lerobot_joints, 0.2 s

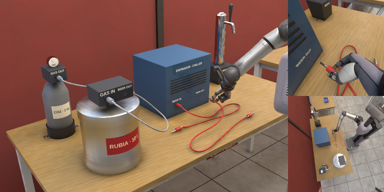R joints 105 40 38 99 56 47 11, 561 -194 65, 58 39 -72, -3 -87 -50, 4, tips 15 28 104, 13 51 105, 6 38 52, -9 36 47. Torso joints 762. Base. Camera -375 964 749, 72 -56 -41, -62 -78 -4
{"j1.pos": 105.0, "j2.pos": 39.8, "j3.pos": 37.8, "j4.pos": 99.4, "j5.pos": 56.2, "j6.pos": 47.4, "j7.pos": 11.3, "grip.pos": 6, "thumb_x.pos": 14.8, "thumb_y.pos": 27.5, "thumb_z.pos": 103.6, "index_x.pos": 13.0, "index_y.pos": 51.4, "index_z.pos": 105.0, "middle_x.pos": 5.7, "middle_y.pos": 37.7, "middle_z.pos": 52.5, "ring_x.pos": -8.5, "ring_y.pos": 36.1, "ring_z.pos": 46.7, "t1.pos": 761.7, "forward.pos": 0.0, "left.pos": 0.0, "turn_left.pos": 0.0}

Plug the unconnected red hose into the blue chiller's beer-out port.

{"j1.pos": 104.9, "j2.pos": 39.2, "j3.pos": 37.9, "j4.pos": 97.3, "j5.pos": 58.3, "j6.pos": 45.5, "j7.pos": 7.9, "grip.pos": 0, "thumb_x.pos": 16.4, "thumb_y.pos": 51.1, "thumb_z.pos": 92.8, "index_x.pos": 18.4, "index_y.pos": 25.5, "index_z.pos": 92.1, "middle_x.pos": 5.7, "middle_y.pos": 37.7, "middle_z.pos": 52.4, "ring_x.pos": -8.5, "ring_y.pos": 36.2, "ring_z.pos": 46.6, "t1.pos": 761.7, "forward.pos": 0.0, "left.pos": 0.2, "turn_left.pos": 0.0}
